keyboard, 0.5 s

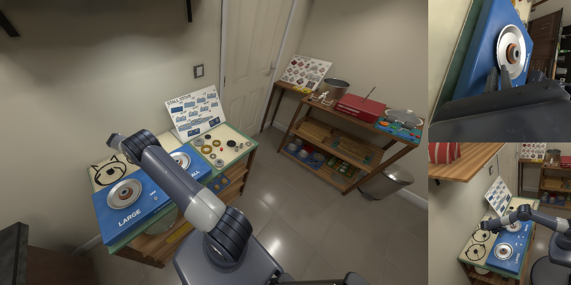R -300 631 491, 77 64 -1, 64 -77 -4, 8. Base. Camera 729, 0 71 71, 100 0 0

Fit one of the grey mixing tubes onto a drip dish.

> d65 r38 w24 i7 e6 j6 z26
